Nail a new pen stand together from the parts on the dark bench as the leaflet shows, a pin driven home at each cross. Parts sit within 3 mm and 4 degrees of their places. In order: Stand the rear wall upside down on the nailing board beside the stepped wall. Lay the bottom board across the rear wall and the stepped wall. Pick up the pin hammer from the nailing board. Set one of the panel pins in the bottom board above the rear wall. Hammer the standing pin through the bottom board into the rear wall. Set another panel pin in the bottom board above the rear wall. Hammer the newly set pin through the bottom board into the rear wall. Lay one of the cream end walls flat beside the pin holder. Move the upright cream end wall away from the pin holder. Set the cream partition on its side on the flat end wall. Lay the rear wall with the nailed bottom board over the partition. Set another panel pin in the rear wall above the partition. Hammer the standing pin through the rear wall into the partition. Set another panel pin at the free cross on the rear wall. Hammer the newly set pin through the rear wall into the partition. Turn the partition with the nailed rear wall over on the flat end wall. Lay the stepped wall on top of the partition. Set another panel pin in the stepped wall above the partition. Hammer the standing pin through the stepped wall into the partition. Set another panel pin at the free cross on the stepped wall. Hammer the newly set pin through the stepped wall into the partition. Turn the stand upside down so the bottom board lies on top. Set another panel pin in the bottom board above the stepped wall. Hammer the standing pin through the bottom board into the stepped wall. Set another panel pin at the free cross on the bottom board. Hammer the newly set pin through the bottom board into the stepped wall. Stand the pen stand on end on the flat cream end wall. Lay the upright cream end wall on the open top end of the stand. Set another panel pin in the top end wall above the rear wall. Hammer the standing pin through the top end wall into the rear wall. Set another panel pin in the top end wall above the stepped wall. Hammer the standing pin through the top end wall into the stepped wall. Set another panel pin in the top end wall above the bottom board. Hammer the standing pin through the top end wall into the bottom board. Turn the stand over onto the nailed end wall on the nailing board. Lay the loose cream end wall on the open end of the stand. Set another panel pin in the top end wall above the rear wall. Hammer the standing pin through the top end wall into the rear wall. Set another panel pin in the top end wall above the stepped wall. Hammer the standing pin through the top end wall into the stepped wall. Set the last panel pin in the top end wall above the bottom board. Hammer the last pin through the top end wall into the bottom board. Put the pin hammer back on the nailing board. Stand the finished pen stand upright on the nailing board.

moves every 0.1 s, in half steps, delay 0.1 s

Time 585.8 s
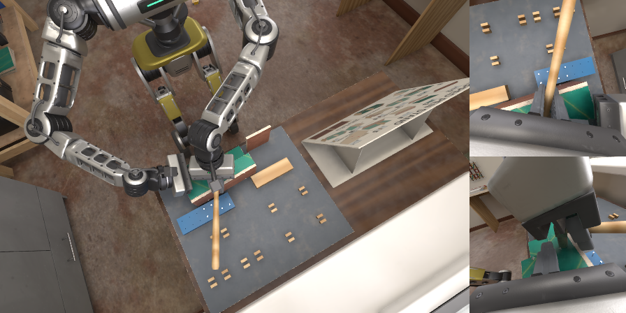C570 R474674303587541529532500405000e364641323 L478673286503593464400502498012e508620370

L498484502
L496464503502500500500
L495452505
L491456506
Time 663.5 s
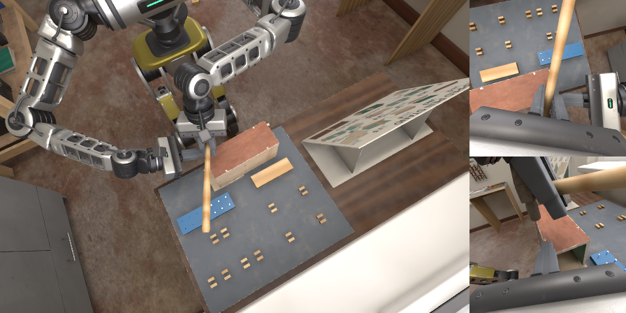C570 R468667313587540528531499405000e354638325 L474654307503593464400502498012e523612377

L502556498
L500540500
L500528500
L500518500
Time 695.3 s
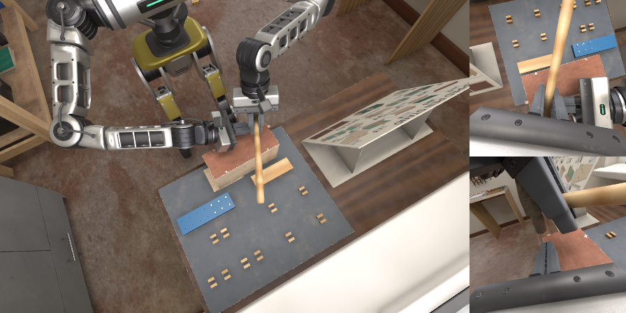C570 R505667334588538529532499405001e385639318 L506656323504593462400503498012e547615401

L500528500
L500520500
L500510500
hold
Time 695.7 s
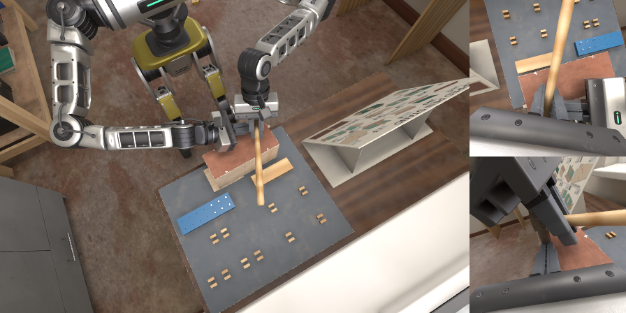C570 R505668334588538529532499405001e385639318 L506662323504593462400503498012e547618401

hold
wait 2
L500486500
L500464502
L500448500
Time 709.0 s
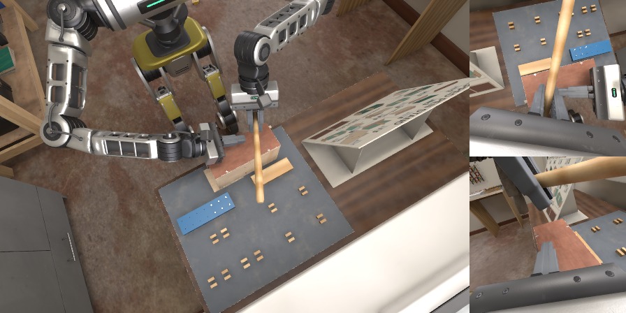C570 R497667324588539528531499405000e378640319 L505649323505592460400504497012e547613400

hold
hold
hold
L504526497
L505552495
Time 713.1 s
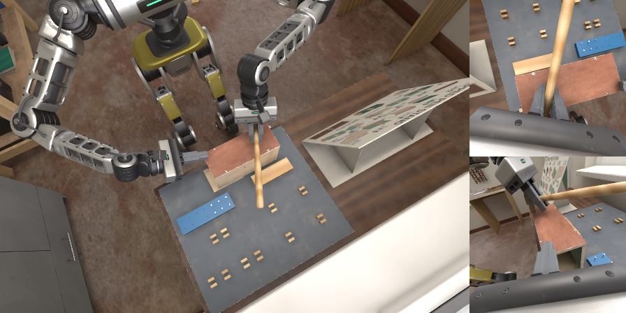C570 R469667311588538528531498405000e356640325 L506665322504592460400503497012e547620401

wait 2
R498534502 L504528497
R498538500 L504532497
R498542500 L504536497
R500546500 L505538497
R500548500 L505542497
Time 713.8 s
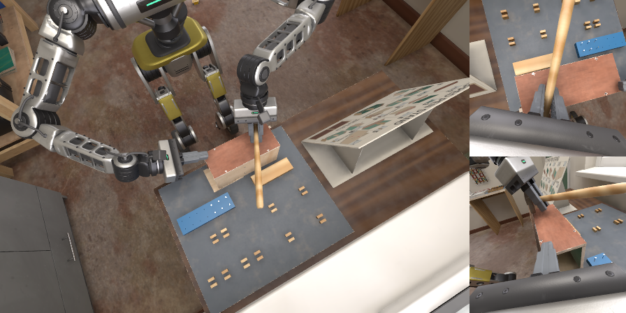C570 R470667311588538528531498405000e356640325 L506665322504592460400503497012e547621401

R498552500 L505544497
hold
hold
hold
L505544497
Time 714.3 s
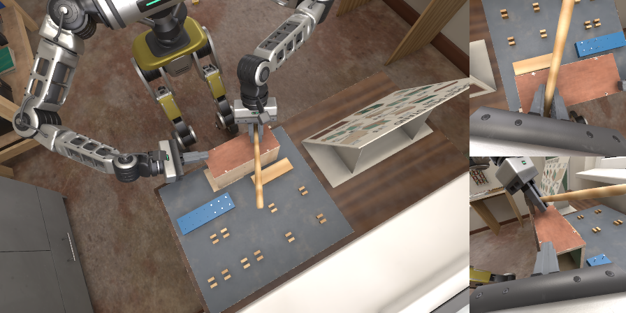C570 R470667311589536528531497405000e357641325 L506665322504592461400503497012e546621401

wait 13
R496554501 L505546497
R496556501 L505548497
R496558501 L507550496
R498560500 L507552496
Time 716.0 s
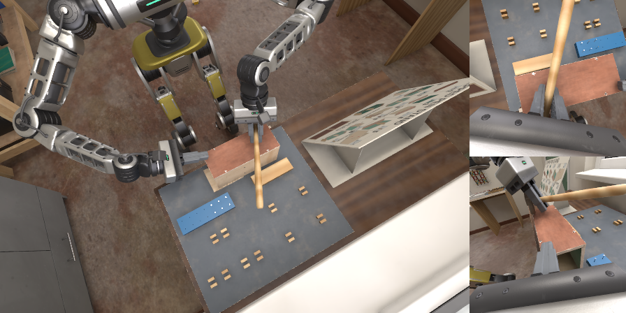C570 R470667311589536528531497405000e356641326 L506666322504592461400503497012e546621401

R498562500
R496564501 L507554496
hold
hold
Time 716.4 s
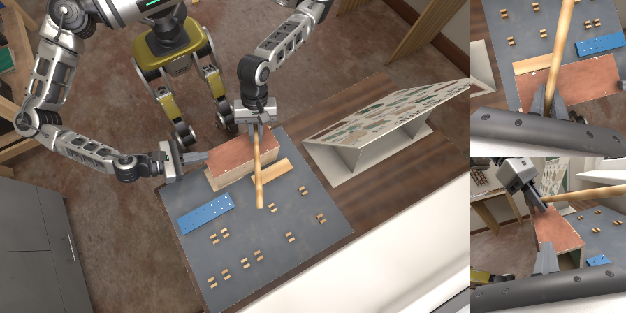C570 R470667311589535528531497405000e357641326 L506666322504592461400503497012e546621401

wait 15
L507554496
hold
hold
hold
hold
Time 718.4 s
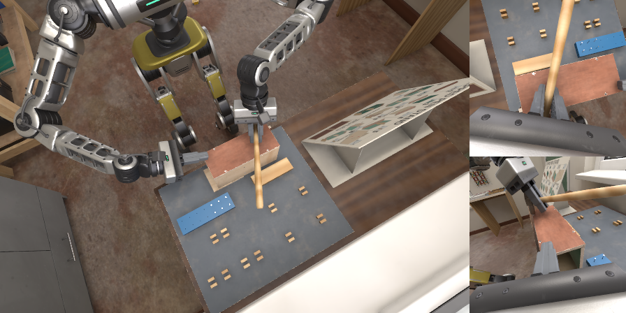C570 R470667311589535528531497405000e357642326 L506666322504592461400503497012e546621400

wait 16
R498562500 L507556496
R498564500
hold
hold
R498566500 L509558496
hold
hold
hold
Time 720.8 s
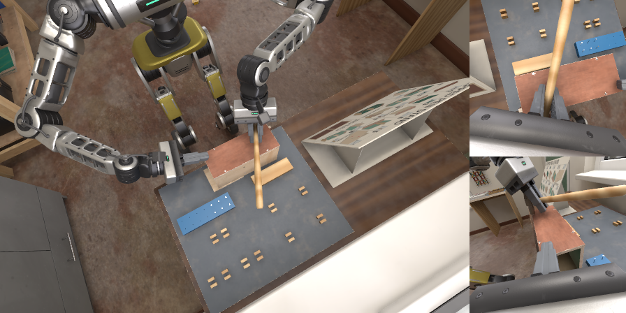C570 R470668311589535528531497405000e357642326 L506666322504592461400503497012e546621400

hold
hold
hold
hold
hold
hold
hold
hold
hold
hold
hold
hold
hold
hold
hold
hold
R496564501
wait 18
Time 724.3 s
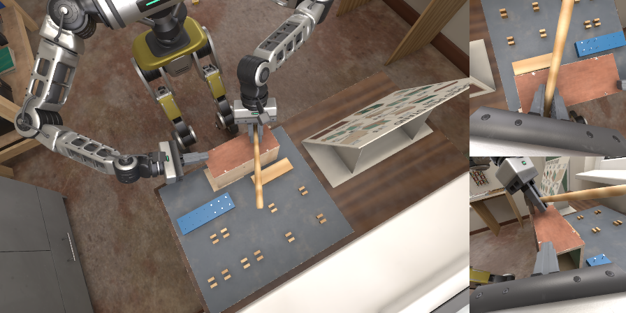C570 R470668311589535528531497405000e357642326 L506666322504592461400503497012e546621400

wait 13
R498564500
L509558496
hold
R498564498 L509560496
L509562494
hold
hold
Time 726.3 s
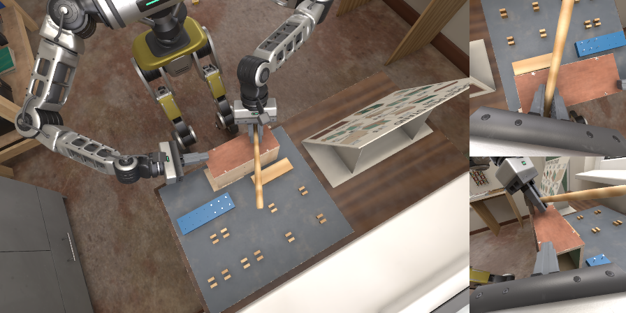C570 R470668310589535528531497405000e357642326 L506666322504592461400503497012e546621400

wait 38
L509560496
hold
hold
hold
hold
hold
hold
hold
hold
hold
hold
hold
hold
L509560496
hold
hold
hold
hold
L509562496
hold
hold
hold
hold
hold
hold
hold
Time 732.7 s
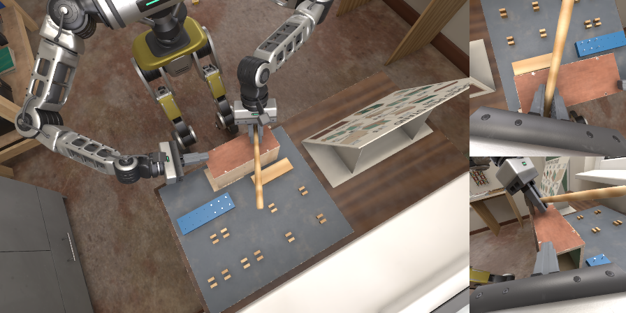C570 R470668310589535528531497405000e357642326 L506666321504592461400503497012e546621400

hold
hold
hold
hold
hold
L509562496
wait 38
L509560496
hold
hold
hold
hold
hold
hold
L509562496
hold
hold
hold
hold
hold
hold
L509562496
hold
hold
hold
hold
hold
hold
hold
hold
hold
hold
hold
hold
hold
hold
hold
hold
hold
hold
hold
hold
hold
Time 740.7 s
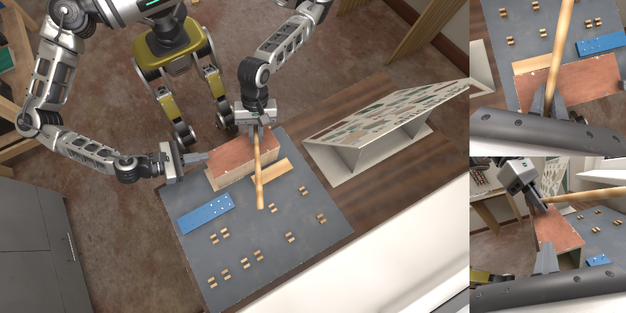C570 R470668310589535528531497405000e357642326 L506667321504592461400503497012e546621400

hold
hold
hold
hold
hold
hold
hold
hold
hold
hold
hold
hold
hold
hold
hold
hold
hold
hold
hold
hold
L509560496
hold
hold
hold
hold
hold
hold
hold
L509560496
hold
L509562496
hold
hold
hold
hold
hold
L509562496
hold
hold
hold
hold
hold
hold
hold
hold
hold
hold
L509562496
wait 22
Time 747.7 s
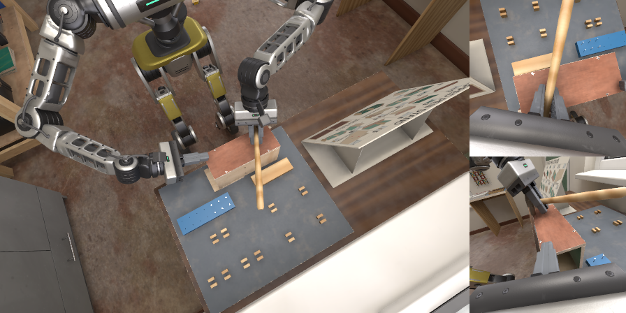C570 R470668310589535528531497405000e357642326 L506667321504592461400503497012e546622400

hold
hold
hold
hold
hold
hold
hold
hold
hold
R498564498
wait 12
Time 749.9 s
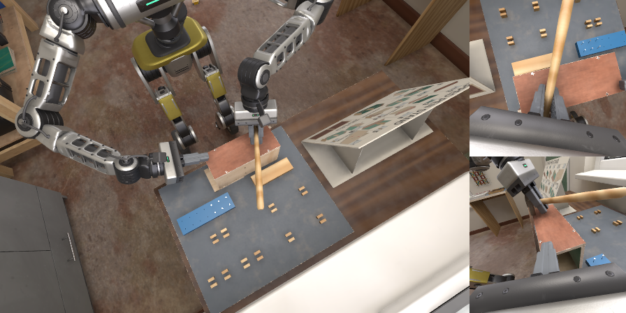C570 R470668310589535528531497405000e357642326 L506667321504592461400503497012e546622400

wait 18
R498552500 L507548496
R498540500 L505534497
R498528500e500482492 L503520495
R498516500 L501508496
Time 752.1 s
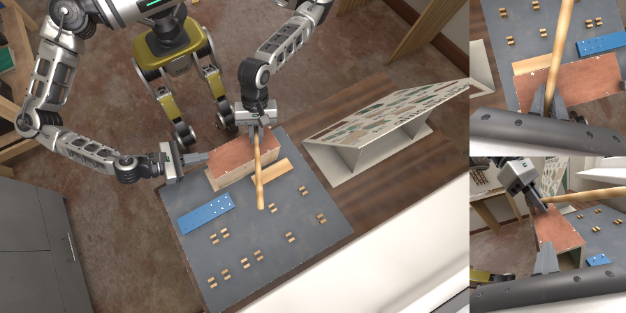C570 R470668310589537528531498405000e357641325 L506667321504592461400503497012e546622400

R498506502 L499492496
R499496504 L495476495
R494494511 L475460487
R492496520 L452458475
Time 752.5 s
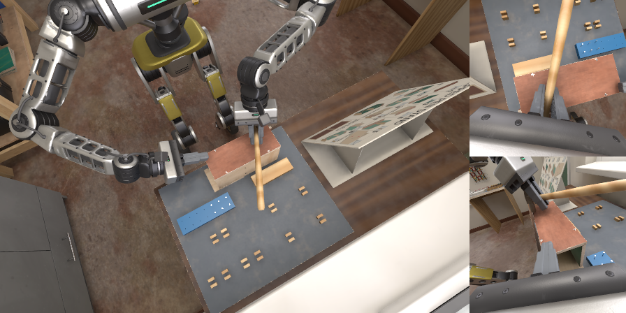C570 R469667311587541529531500405000e356638324 L506665320504592460400503497012e546621400

R493502516 L427470462e453478438
L411484455e441480432
L405492454
L409494455
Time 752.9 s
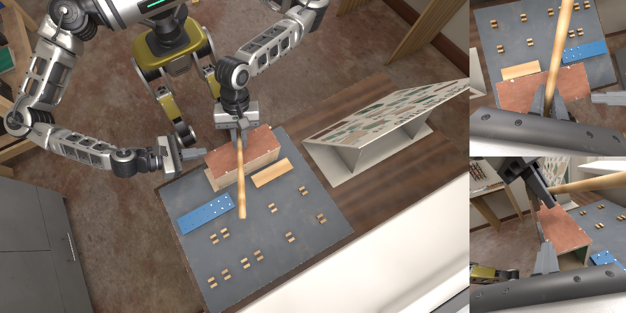C570 R468666313586542528531500405000e354637325 L492658313504592460400503497012e537616388

L430498465
L451500477
L475500489
hold
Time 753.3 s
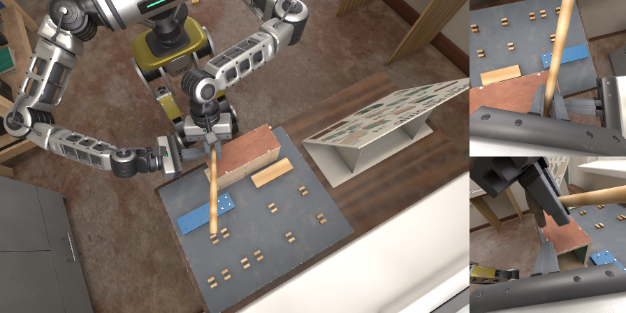C570 R468666313586542528531500405000e354637325 L476657305505592460400504497012e524615378

hold
hold
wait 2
R500504500 L500502502
hold
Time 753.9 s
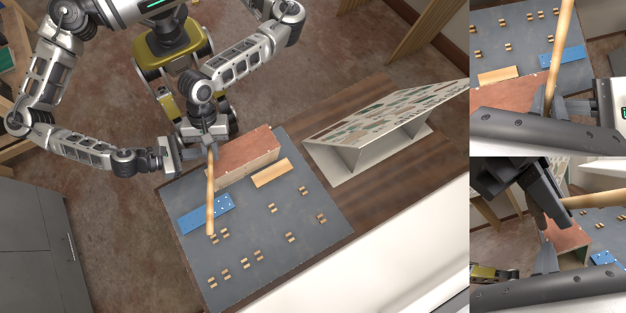C570 R468666313586542529531500405000e354637325 L475657305504592460400503497012e524615378

L500502500
R500502500
hold
L500504500
R502506498 L500518500
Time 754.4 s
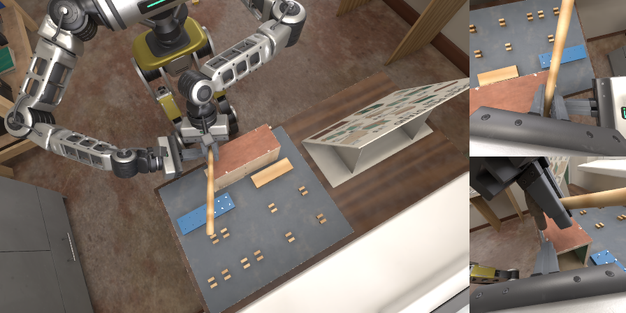C570 R468667313586542529532500405000e354637325 L475658305504592460400503497012e524615378

R502512498 L502534500
R502516500 L504542499
R500518500 L502540500
L502530500
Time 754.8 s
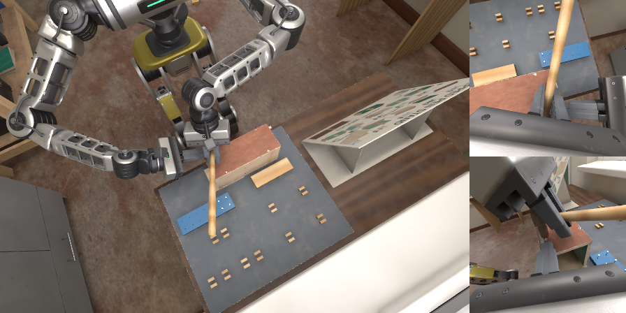C570 R469668313587541528531499405000e355638325 L476665305504592460400504497012e524618378

L500522500
hold
hold
L502512498
hold
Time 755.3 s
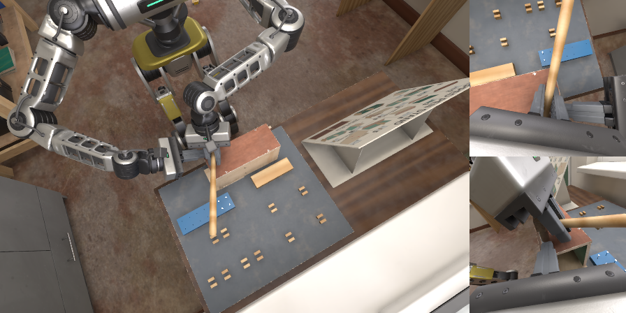C570 R469668313587540528531499405000e355639325 L476667305504592460400503497012e524620378

hold
L502514498
L502518498
L504526497
L504536497
L505544497
L505550495
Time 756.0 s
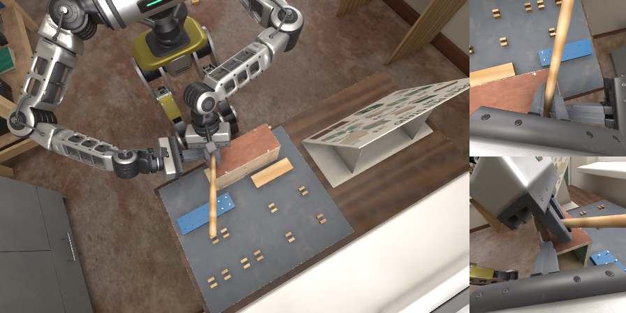C570 R469668313587540528531499405000e355639325 L475667305504592461400503497012e524620378

L505550495
L505550497
hold
hold
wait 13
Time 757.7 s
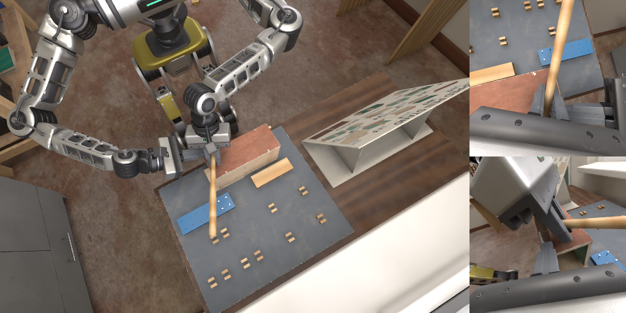C570 R469668313587540528531499405000e355639325 L475667305504592462400503497012e523620378

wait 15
L505536497
L504524497
L504516497
L502510498
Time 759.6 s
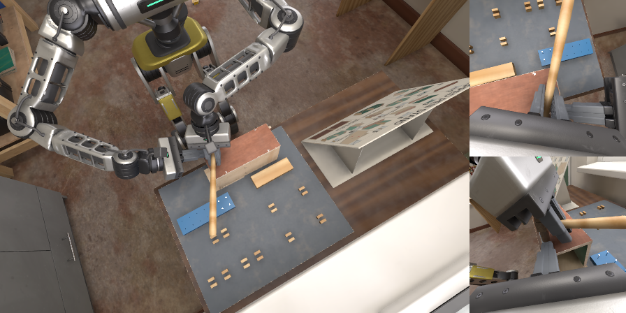C570 R469668313587540528531499405000e355639325 L475667305504592461400503497012e523620378

L502508500
hold
hold
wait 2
L502512498
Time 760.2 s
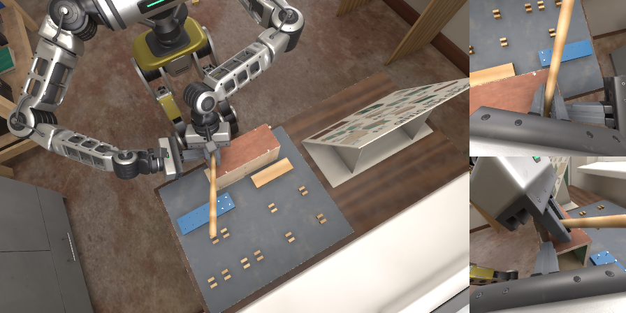C570 R469668313587540528531499405000e355639325 L476667305504592460400503497012e524620378

L502518498
L504526497
L504536497
L505544497
L505550497
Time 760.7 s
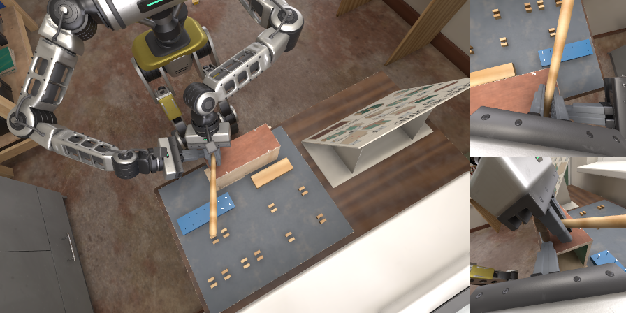C570 R469668313587540528531499405000e355639325 L475667305504592461400503497012e524620378

hold
L505550497
hold
hold
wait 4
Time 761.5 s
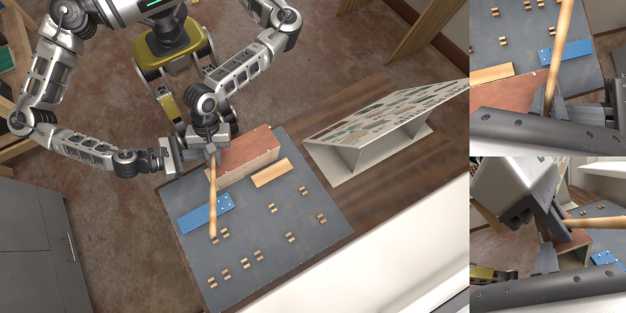C570 R469668313587540528531499405000e355639325 L475667305504592462400503497012e523620378

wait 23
L505548497
L505538497
L504526497
L504516497
L502510500
L500510500
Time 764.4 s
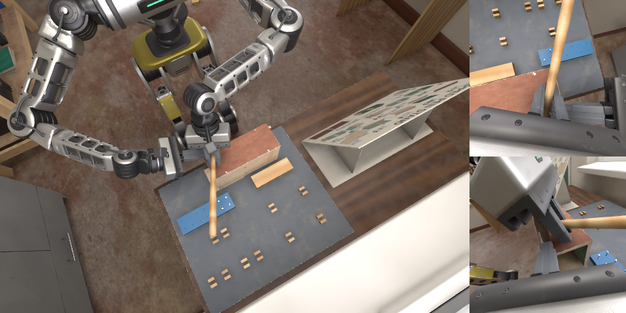C570 R469668313587540528531499405000e355639325 L475667305504592461400503497012e523620378

hold
hold
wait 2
L504498491
L512486479
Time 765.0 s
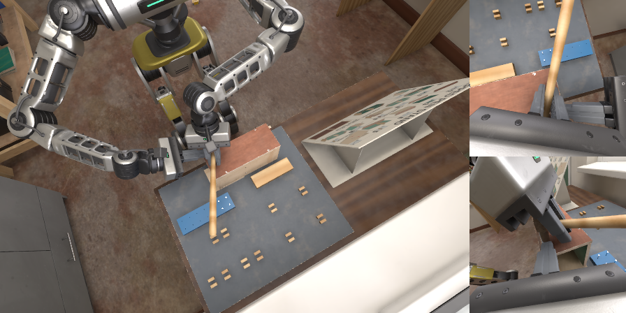C570 R469668313587540528531499405000e355639325 L475667305504592460400503497012e524620378

L527486450
L536496427
L538504425
L531506441
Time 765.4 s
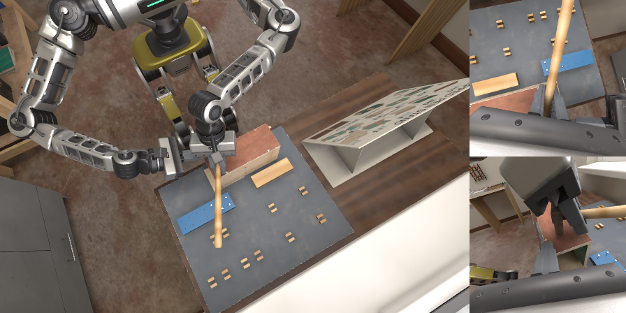C570 R469668313587540528531499405000e355639325 L480665296504592460400503497012e520619376

L518512468
L506516489
L500512498
L500512498
